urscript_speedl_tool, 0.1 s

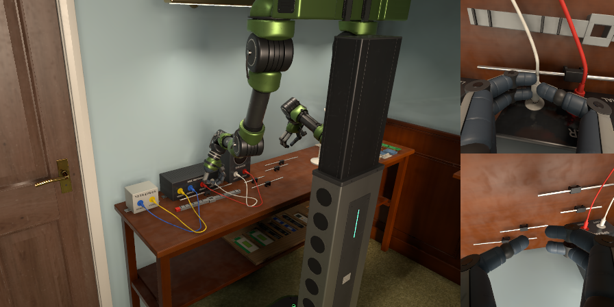R 313 627 1710, -18 97 14, -81 -6 -58, 21, tips 0 -19 130, 12 18 131, -12 18 130. L -57 783 1564, 10 99 9, -82 13 -56, 1, tips 0 8 126, 12 -9 131, -12 -12 131. Base. Camera 820, 1 37 93, 100 -2 0

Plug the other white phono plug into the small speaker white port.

speedl(in_tool([0.008, -0.001, -0.006, 0.00, 0.00, 0.00]), a=5) # right
rq_move(213) # right
set_thumb([0.000, 0.000, 0.000]) # right
set_index([0.000, 0.000, 0.000]) # right
set_middle([0.000, 0.000, 0.000]) # right
speedl(in_tool([-0.034, -0.003, -0.001, 0.00, 0.00, 0.00]), a=5) # left
rq_move(255) # left
set_thumb([0.000, 0.000, 0.000]) # left
set_index([0.000, 0.000, 0.000]) # left
set_middle([0.000, 0.000, 0.000]) # left
set_base([0.000, 0.000, 0.00])
